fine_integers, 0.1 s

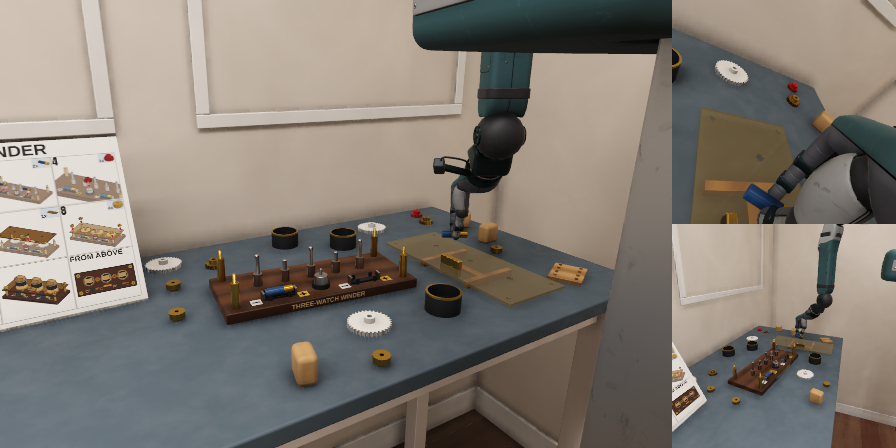R 536 -65 85, 7 9 -99, 95 -31 4, 2, tips 15 34 124, 17 56 126, 7 45 63. Base. Camera -297 356 385, 93 -20 -31, -21 -98 1
53598,-6464,8499,-25078,-18261,-1688,194,1504,3357,12417,1665,5632,12635,661,4470,6312,0,0,0

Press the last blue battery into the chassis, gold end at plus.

53319,-819,9290,-23867,-19718,-1647,0,1626,4812,11940,1889,4021,12024,661,4477,6310,0,0,0
